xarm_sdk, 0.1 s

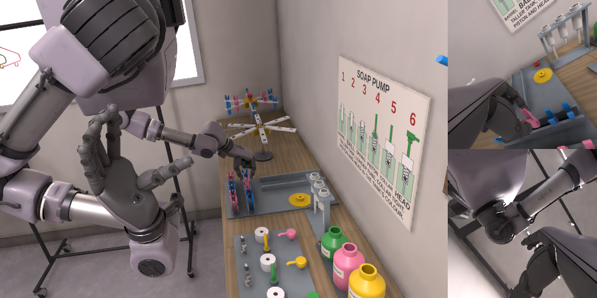R 70 -301 586, 60 -28 75, -75 12 65, 96, tips 15 -12 123, 26 105 124, 5 106 125, -16 106 122, -40 102 103. L 224 357 111, 0 0 -100, -97 -23 0, 9, tips 14 -28 124, 22 -61 126, 5 -44 64, -12 -41 57, -27 -39 52. Base. Camera 177 -692 747, -2 90 -44, 99 -5 -14
right.set_servo_cartesian([70.1, -301.5, 585.9, 41.1, -8.0, 73.8])
right.set_gripper_position(850)
right.move_thumb(15.0, -12.1, 123.1)
right.move_index(25.9, 105.5, 124.4)
right.move_middle(5.0, 106.4, 125.3)
right.move_ring(-16.1, 106.2, 121.7)
right.move_little(-39.7, 102.0, 103.2)
left.set_servo_cartesian([224.1, 356.8, 111.1, -179.9, 0.2, -76.9])
left.set_gripper_position(83)
left.move_thumb(14.0, -28.4, 124.4)
left.move_index(21.7, -61.5, 126.1)
left.move_middle(5.0, -44.0, 64.5)
left.move_ring(-11.6, -41.3, 57.3)
left.move_little(-27.4, -38.6, 52.3)
base.move(0.0, 0.0, 0.0)

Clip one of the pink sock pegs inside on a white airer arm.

right.set_servo_cartesian([70.2, -301.4, 586.1, 41.1, -8.0, 73.8])
right.move_thumb(15.0, -12.0, 123.1)
right.move_index(25.9, 105.4, 124.4)
right.move_middle(5.0, 106.3, 125.3)
right.move_ring(-16.1, 106.2, 121.8)
left.set_servo_cartesian([232.7, 366.6, 150.1, -179.9, 0.2, -75.9])
left.set_gripper_position(0)
left.move_thumb(16.7, -40.9, 121.3)
left.move_index(20.7, -49.5, 122.1)
left.move_middle(5.0, -45.0, 62.5)
left.move_ring(-11.6, -42.3, 56.3)
left.move_little(-27.2, -38.7, 51.9)
base.move(0.1, 0.1, 0.0)
